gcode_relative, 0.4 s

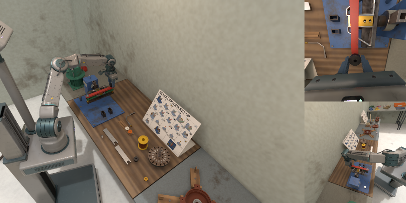R 494 409 1024, 0 0 -100, -40 91 0, 34. Base. Camera 311 -853 2033, 30 67 -68, 94 -33 9

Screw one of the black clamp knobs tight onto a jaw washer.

G91 G1 X0.0 Y0.0 Z0.0 A-0.1 B0.1 C-0.1 S50.1
